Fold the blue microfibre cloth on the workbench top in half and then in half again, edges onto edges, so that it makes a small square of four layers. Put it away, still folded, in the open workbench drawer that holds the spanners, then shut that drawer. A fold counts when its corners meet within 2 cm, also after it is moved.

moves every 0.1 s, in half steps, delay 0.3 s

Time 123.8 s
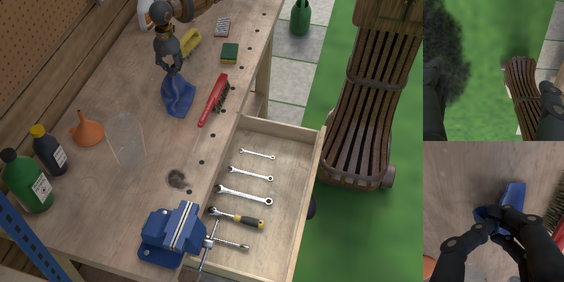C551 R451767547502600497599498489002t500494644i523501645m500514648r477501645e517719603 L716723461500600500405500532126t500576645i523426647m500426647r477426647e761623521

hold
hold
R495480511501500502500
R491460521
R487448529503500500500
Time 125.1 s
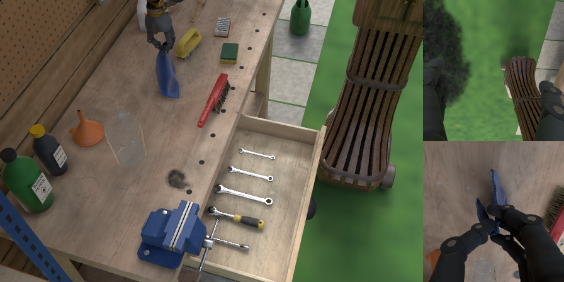C551 R445750560501600500599499489002t500494645i523501645m500514648r477501645e514708608 L716723461500600500405500532126t500576645i523426647m500426647r477426647e761623521

R480472544
R484476536
R486482528
R493490515
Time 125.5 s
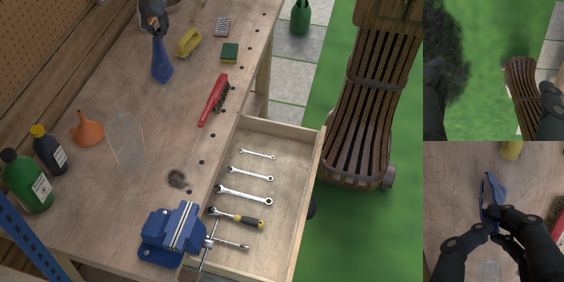C551 R440742570501600500599499489002t500494645i523501645m500514648r477501645e514702611 L716723461500600500405500532126t500576645i523426647m500426647r477426647e761623521

hold
R500498500
R500498500
hold
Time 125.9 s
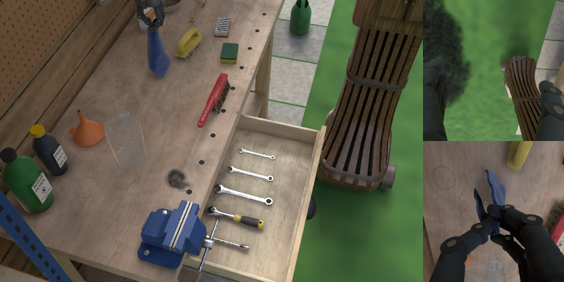C551 R438738576501600500599499489002t500494645i523501645m500514648r477501645e513700610 L716723461500600500405500532126t500576645i523426647m500426647r477426647e761623521

hold
hold
hold
hold
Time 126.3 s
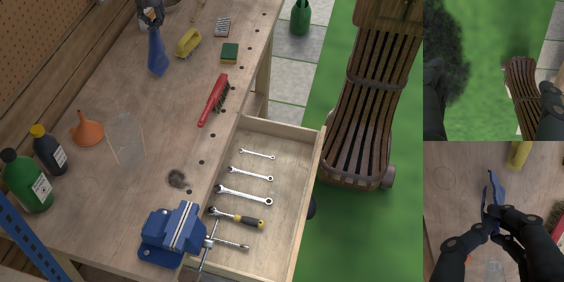C551 R438738576501600500599499489002t500494645i523501645m500514648r477501645e513700610 L716723461500600500405500532126t500576645i523426647m500426647r477426647e761623521

hold
hold
hold
hold
